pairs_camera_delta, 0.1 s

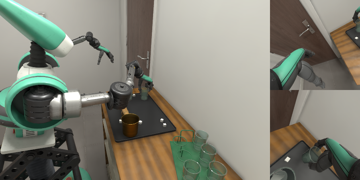R 67 2 1124, -2 90 44, 87 -20 46, 49, tips 15 16 124, 24 80 125, 6 79 125, -10 41 61, -21 40 54. L -228 -215 1268, -2 90 43, -85 21 -48, 96, tips 15 12 123, 21 -104 125, 4 -107 126, -13 -107 122, -28 -103 103. Base. Camera 1387, 2 -90 -44

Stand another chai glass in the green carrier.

R: position x=+14 y=+9 z=-53 rotation rx=+0.0 ry=-0.5 rz=-0.2 grip=-14 thumb thumb_x=+1 thumb_y=+14 thumb_z=-2 index index_x=-1 index_y=-9 index_z=-1 middle middle_x=+0 middle_y=-6 middle_z=-1 ring ring_x=+0 ring_y=+0 ring_z=-3 little little_x=+0 little_y=+0 little_z=-2 | L: position x=+0 y=+0 z=-1 rotation rx=+0.1 ry=+0.0 rz=+0.0 thumb thumb_x=+0 thumb_y=-1 thumb_z=+0 index index_x=+0 index_y=-2 index_z=+0 middle middle_x=+0 middle_y=+0 middle_z=+0 ring ring_x=+0 ring_y=+1 ring_z=+0 little little_x=+0 little_y=-2 little_z=-1 | base forward=+0 left=+0 turn_left=+0.0
